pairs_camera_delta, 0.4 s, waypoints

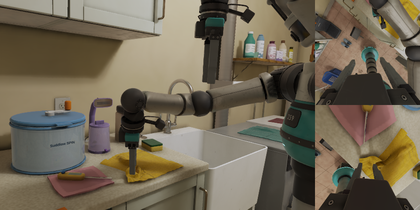R -78 195 771, -4 91 41, -1 -41 91, 32. L 127 -67 605, -5 99 13, 5 -13 99, 77. Camera 352, 4 -99 -13

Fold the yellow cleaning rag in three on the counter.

R: position x=-32 y=-29 z=+34 rotation rx=-4.5 ry=-1.3 rz=+8.4 grip=+7 | L: position x=-57 y=+46 z=+28 rotation rx=+0.1 ry=-1.7 rz=+5.0 grip=-6
